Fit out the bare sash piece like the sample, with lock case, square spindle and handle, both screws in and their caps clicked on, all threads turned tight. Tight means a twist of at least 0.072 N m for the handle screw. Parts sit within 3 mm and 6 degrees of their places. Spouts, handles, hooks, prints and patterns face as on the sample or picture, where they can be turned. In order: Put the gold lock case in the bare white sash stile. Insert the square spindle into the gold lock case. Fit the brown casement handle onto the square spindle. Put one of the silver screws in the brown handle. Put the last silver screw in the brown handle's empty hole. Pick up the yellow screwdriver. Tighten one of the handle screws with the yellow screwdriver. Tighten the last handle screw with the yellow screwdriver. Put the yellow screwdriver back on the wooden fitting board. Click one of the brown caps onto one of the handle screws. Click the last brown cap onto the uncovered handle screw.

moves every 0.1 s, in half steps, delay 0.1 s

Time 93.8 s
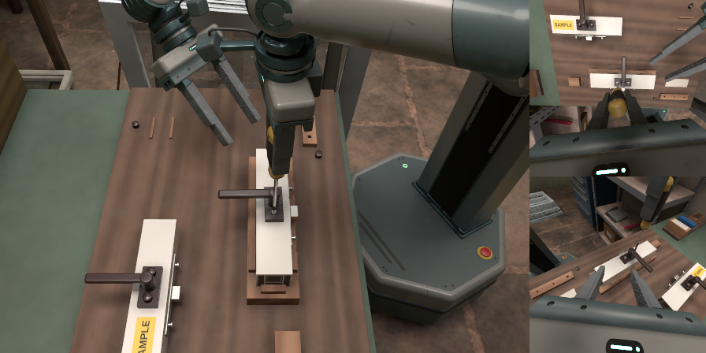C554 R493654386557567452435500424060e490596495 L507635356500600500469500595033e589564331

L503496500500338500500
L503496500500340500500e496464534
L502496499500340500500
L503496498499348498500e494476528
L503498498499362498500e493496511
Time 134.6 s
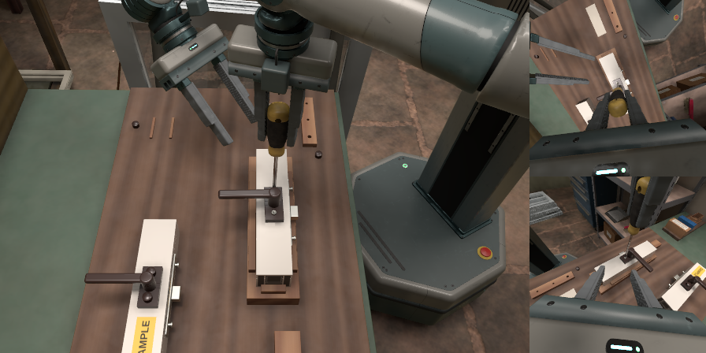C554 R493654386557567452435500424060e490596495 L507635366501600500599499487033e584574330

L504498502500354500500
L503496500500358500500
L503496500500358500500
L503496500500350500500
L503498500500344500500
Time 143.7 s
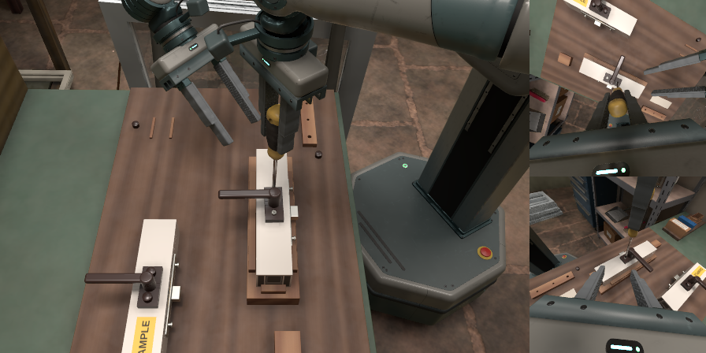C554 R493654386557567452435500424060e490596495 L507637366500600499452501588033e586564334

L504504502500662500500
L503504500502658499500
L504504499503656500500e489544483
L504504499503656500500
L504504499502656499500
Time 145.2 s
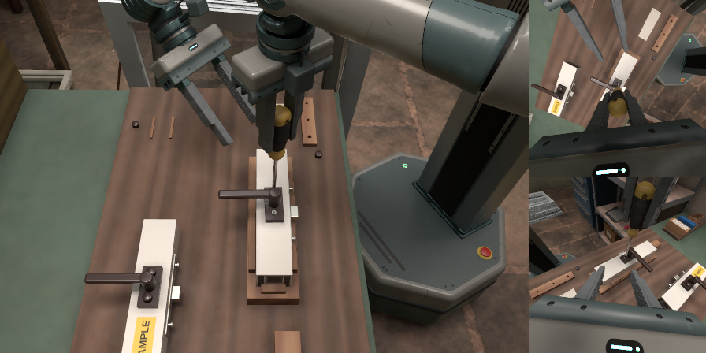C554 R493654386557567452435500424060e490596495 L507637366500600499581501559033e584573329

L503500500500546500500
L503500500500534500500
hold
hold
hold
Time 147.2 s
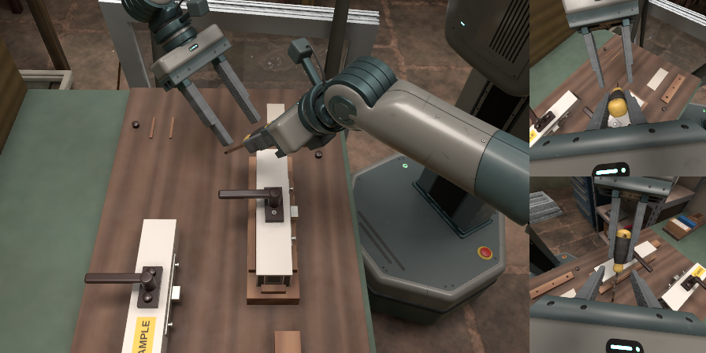C554 R493654386557567452435500424060e490596495 L499652381453579540566500575033e602598307

L479476522
hold
hold
hold
hold
hold
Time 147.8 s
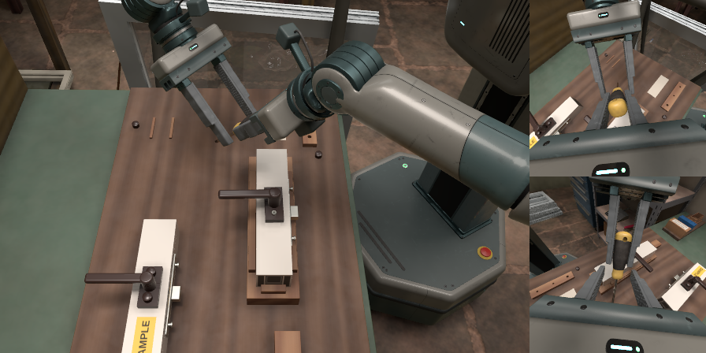C554 R493654386557567452435500424060e490596495 L495649385453578541565500576033e598597310

R501498502500500500460
R503498500500500500460
R503498500500500500460
R503498500500500500474
hold
hold
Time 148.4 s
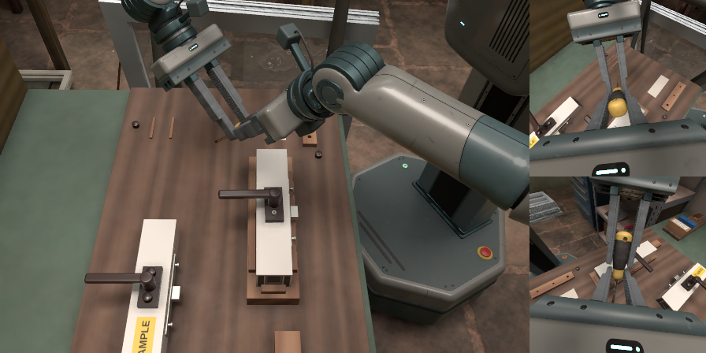C554 R493654386557567452436500424026e490596495 L495649384453578541565500576033e598597310

hold
hold
L502498503500500500527
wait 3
L509488495
L519470485
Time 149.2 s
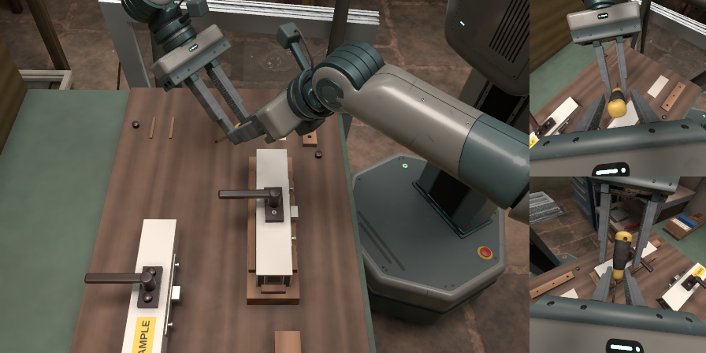C554 R493654386557567452435500424026e490596495 L495649385453578541565500576060e597597310

L531450475
L539438469
R498508507 L548440474496504498470
R485526517498500501500 L562456484486510496500
R467544529494490512500 L576492511473520488500
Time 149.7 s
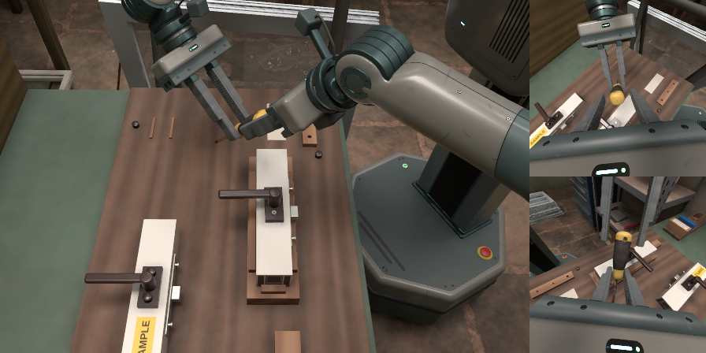C554 R493655386557567452436500424026e490596495 L502639380453579540566501575045e604593307

R447552537487476528500 L586536541459530481500e474452528
R438550541482456545500 L591578566450538473500e440454550
R436544538478442556500 L588604578448544470500
R436536536477434562500 L582616580449544469500
R438530534479428563500 L578622578454544468500
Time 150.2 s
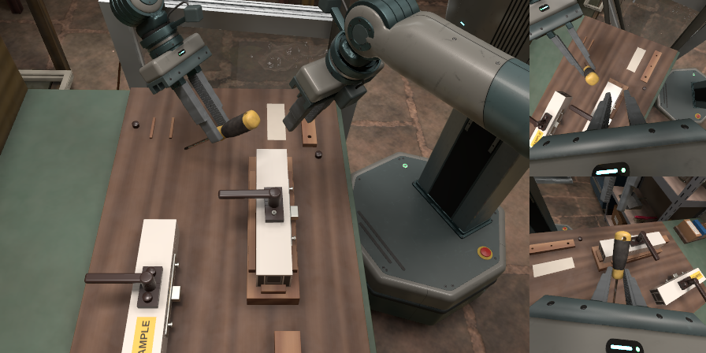C554 R482665393551575458458478412026e490601496 L518650389473593524582509557030e599585312

R439526533480424562500 L570626575459542468500
R441522532482422561500 L563628570465540469500e391528595
R444522529485418558500 L551618557474532474500
R444522529491416556500 L534600537483520482500
R446522528494414553500 L521570519493510491500
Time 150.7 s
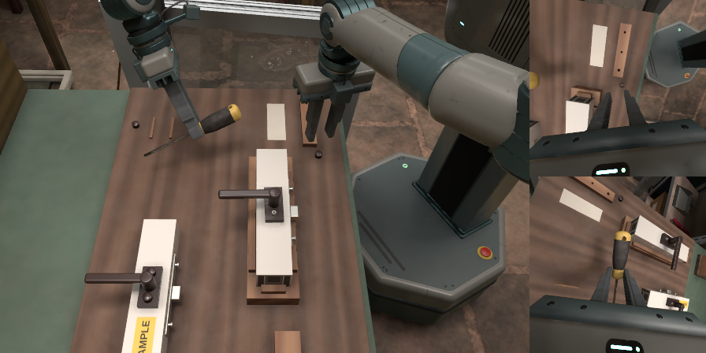C554 R470671400535589470522461410026e490601493 L530675403497600502595502530030e577587330

R446520525496414549500 L511540507
R447520527499412547500e503496469
R447520527502410544500e505496471
R446524528507408541500e506498462
R447526527510408538500
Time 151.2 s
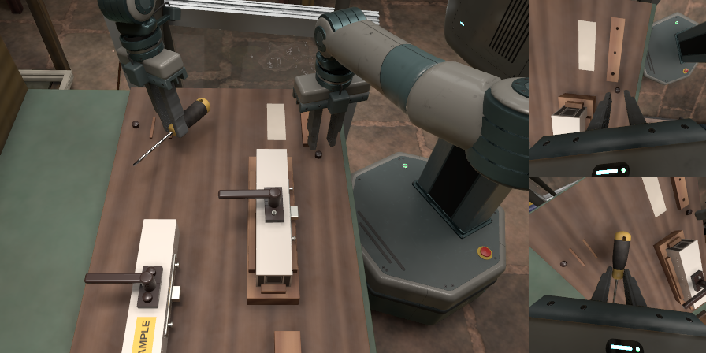C554 R458676405517597485579477444026e490600489 L532683405500600500596500528030e573592334

R449534526512410534500 L503498500
R453544522514416530500
R464550519513434523500
R479556512508460514500
R492546506
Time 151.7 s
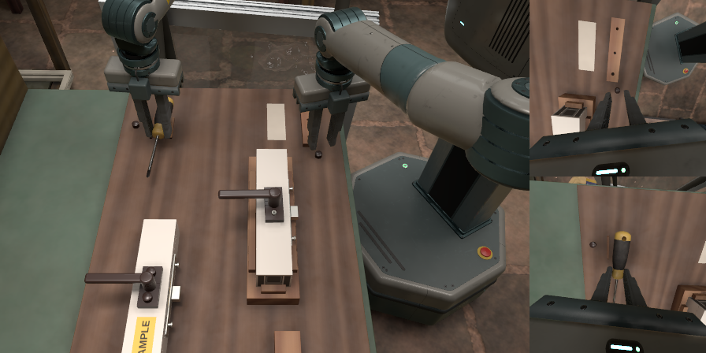C554 R448684410501600499600499496026e491601484 L532683405500600500596500528030e573592334

R498528501
hold
hold
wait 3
R503498500
R503502500
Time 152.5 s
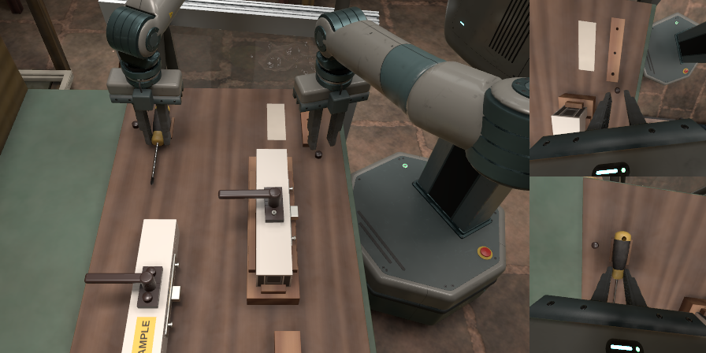C554 R447689410499600499600501500026e491605483 L532683405500600501596500528030e573592334

R503506500
R503510500
R503508500
R503504500
hold
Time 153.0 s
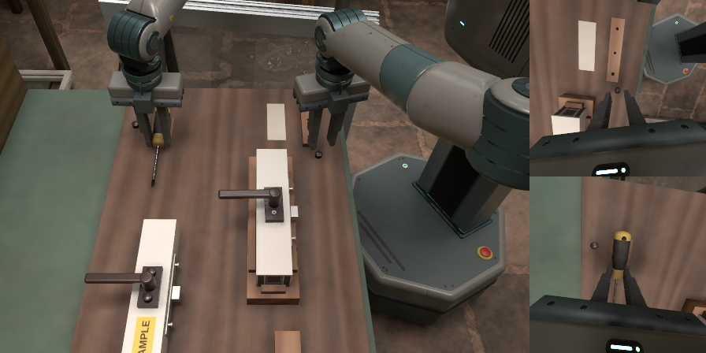C554 R447691410499600500600501500026e491606483 L532683405500600501596500528030e573592334

hold
R503500500500498500524 L502520499
L502540499
L503554498
L502550499
L502534499
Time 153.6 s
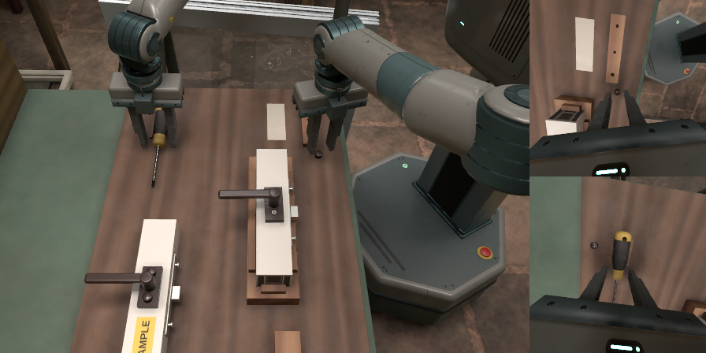C554 R447692410499600500600501501050e491606482 L532688405500600501596500528030e572595334

hold
hold
hold
hold
L503498500499500498470
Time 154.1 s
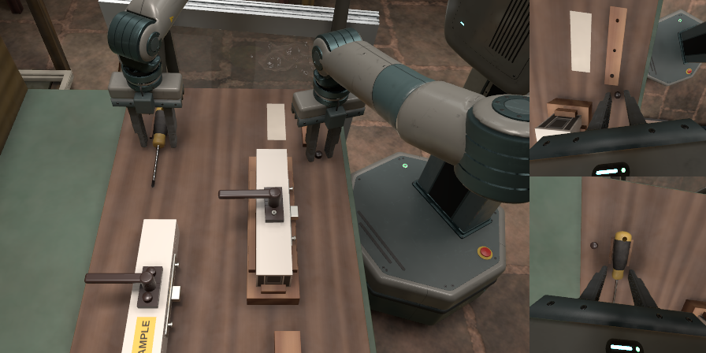C554 R447692410499600500600501501050e491606483 L532692405500600501596500528030e571598334

hold
hold
hold
R503484500 L501484494
R503462500 L498458488501502502500
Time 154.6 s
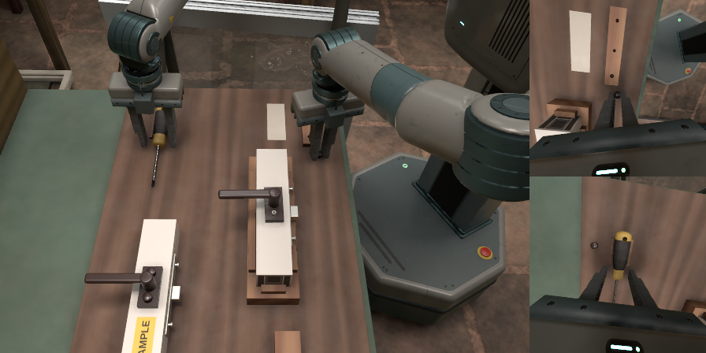C554 R447692410499600500600501501050e491606483 L532692405501600500596499528014e571598334

R495438509500500500480 L488428472500504503500e523456484
R480424523 L477408449500508500500
R455432546 L467400429500512500500
R427452571502498499500 L459402413500514500500
R422484578 L454408404500514500500
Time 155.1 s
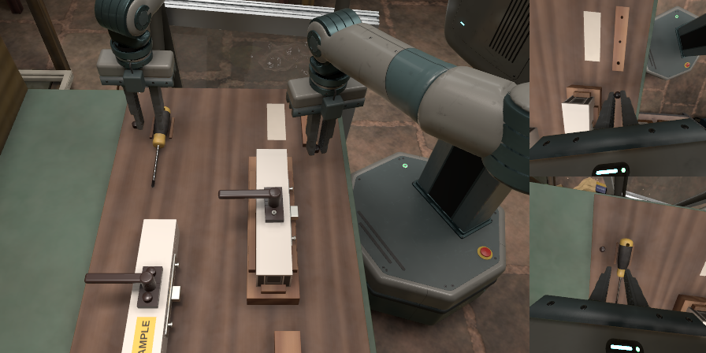C554 R443680414499600499600501501030e491601485 L528677396500600500597500523014e576590331

R439514564 L450414396500514500500
R464526539 L450420392500516500500
R485520520 L450426389498518501500
R495508507 L449436385498518501500e519490485
L444448381498518501500e511494491
